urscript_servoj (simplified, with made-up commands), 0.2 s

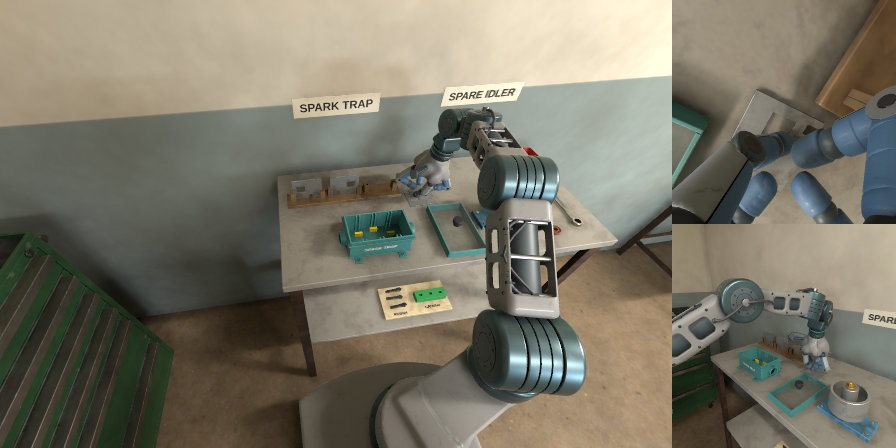R joints 72 -55 53 54 -24 65 22, 645 -239 19, 15 14 -98, 96 -27 10, 2, tips 0 -1 158, 20 0 125, 0 21 124, -21 0 125. Torso joints 540. Base. Camera 16 148 650, 65 -13 -75, -20 -98 0
servoj([1.2561, -0.9660, 0.9215, 0.9436, -0.4233, 1.1404, 0.3783])
rq_move(251)
set_thumb([0.000, -0.001, 0.158])
set_index([0.020, 0.000, 0.125])
set_middle([0.000, 0.021, 0.124])
set_ring([-0.021, 0.000, 0.125])
set_torso([0.540])
set_base([0.000, 0.000, 0.0000])

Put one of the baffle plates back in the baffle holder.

servoj([1.2417, -0.9512, 0.9166, 0.9406, -0.4320, 1.1478, 0.3860])
rq_move(247)
set_thumb([0.000, -0.004, 0.160])
set_index([0.021, 0.000, 0.125])
set_base([0.000, 0.000, 0.0005])
